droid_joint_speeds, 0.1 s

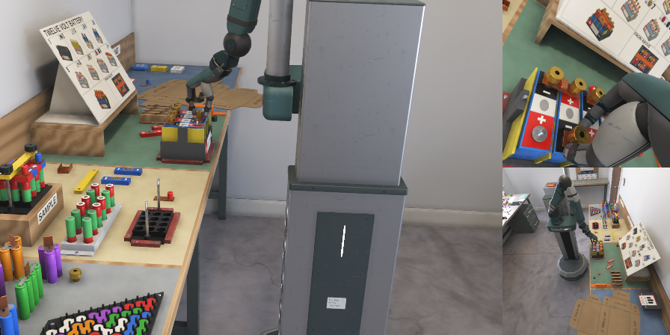R joints -62 31 137 -25 -1, 248 384 953, 1 -1 -100, 46 89 0, 13, tips 17 27 124, 15 65 126, 6 45 69. Torso joints 746. Base. Camera -1355 208 1431, 93 1 -37, 3 -100 4

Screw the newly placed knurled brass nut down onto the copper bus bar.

[0.00, 0.00, 0.00, 0.00, 0.00, 0.89, -0.061, 0.026, 0.008, 0.049, -0.022, 0.007, 0.000, 0.000, 0.000, 0.000, 0.000, 0.000, 0.00]
